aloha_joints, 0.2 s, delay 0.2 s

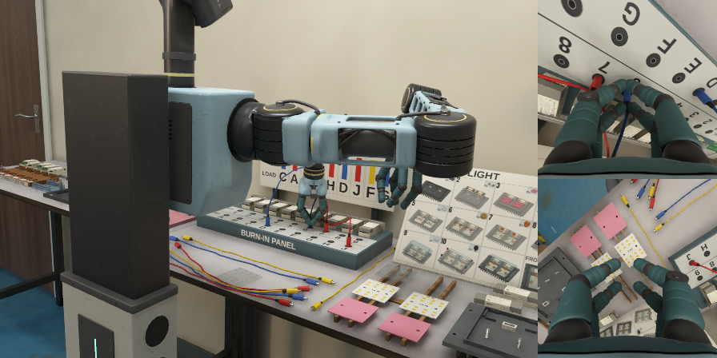R joints 98 84 -88 115 106 -104 -21, 360 -350 235, -17 12 -98, 58 82 0, 16, tips 19 -16 131, 19 16 131, -19 16 131, -19 -16 131. L joints 85 -5 -102 51 83 -78 0, 558 -31 82, 14 9 -99, -52 85 1, 0, tips 19 4 131, 19 -6 133, -19 -8 131, -19 8 132. Torso joints 704. Base. Camera -658 -723 504, 80 56 -22, 58 -82 3
[1.482, -0.093, -1.781, 0.896, 1.451, -1.359, 0.007, 0.00, 0.019, 0.004, 0.131, 0.019, -0.006, 0.133, -0.019, -0.008, 0.131, -0.019, 0.008, 0.132, 1.716, 1.470, -1.536, 2.009, 1.856, -1.809, -0.373, 0.14, 0.019, -0.016, 0.131, 0.019, 0.016, 0.131, -0.019, 0.016, 0.131, -0.019, -0.016, 0.131, 0.704, 0.000, 0.000, 0.000]

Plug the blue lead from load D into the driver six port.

[1.479, -0.092, -1.781, 0.896, 1.452, -1.358, 0.006, 0.15, 0.019, 0.017, 0.131, 0.019, -0.016, 0.132, -0.019, -0.019, 0.131, -0.019, 0.018, 0.131, 1.717, 1.472, -1.536, 2.011, 1.857, -1.809, -0.373, 0.14, 0.019, -0.016, 0.131, 0.019, 0.016, 0.132, -0.019, 0.016, 0.131, -0.019, -0.016, 0.131, 0.704, 0.000, 0.000, 0.000]
